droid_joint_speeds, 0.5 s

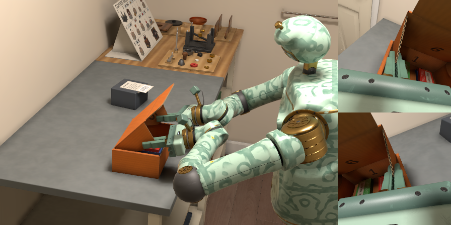R joints 62 26 -72 124 22 -115 117, 560 -80 968, 96 -3 -26, -6 -99 -9, 2. L joints 78 30 -90 127 39 -130 144, 549 111 967, 96 13 -26, 16 -98 10, 2. Torso joints 254. Base. Camera 132 1560 1781, 21 -88 -42, -96 -26 5

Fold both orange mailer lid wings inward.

[0.00, 0.00, 0.00, -0.01, 0.00, 0.01, 0.00, 1.00, -0.01, 0.00, 0.00, -0.01, -0.01, 0.00, 0.00, 0.40, 0.000, 0.000, 0.000, 0.000]
